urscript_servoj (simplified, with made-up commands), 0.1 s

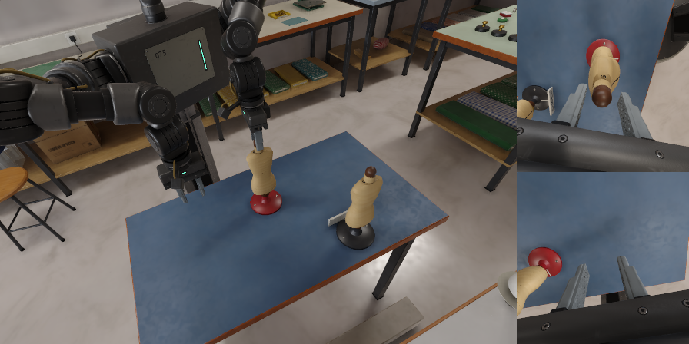R joints 115 35 -117 128 -68 9 20, 430 -241 252, 0 0 -100, -35 -94 0, 41. L joints 129 -6 -126 107 -41 27 -96, 447 -1 296, 0 -1 -100, -88 47 -1, 44. Torso joints 767. Base. Camera 947 -413 809, -55 44 -71, 70 70 -11
right: servoj([2.0063, 0.6154, -2.0401, 2.2279, -1.1941, 0.1541, 0.3419])
right: rq_move(161)
left: servoj([2.2563, -0.1073, -2.2039, 1.8611, -0.7117, 0.4684, -1.6774])
left: rq_move(153)
set_torso([0.767])
set_base([0.000, 0.000, 0.0000])

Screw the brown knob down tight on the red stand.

left: servoj([2.2576, -0.1076, -2.2037, 1.8588, -0.7121, 0.4714, -1.6791])
set_base([0.000, 0.000, 0.0002])
